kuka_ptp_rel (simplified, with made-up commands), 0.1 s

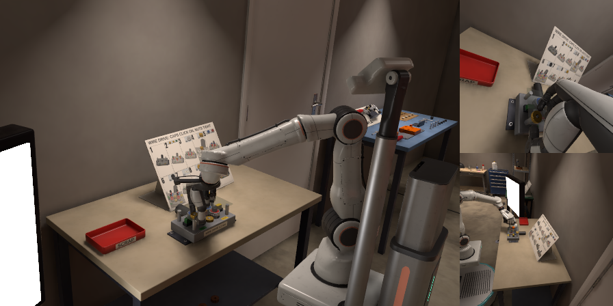R joints -44 1 112 -62 77 74, 497 240 87, -1 -1 -100, 82 -58 0, 22, tips 23 36 154, 24 98 156, 9 61 102, -14 57 89, -31 57 79. Torso joints 355. Base. Camera -326 1218 794, 55 -77 -34, -80 -60 6

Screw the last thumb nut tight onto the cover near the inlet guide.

PTP_REL {A1 0.11, A2 -0.26, A3 0.27, A4 0.13, A5 -0.80, A6 -0.53}
GRIP(21.4)
SET_little({little_x 0.0, little_y 0.6, little_z 1.9})
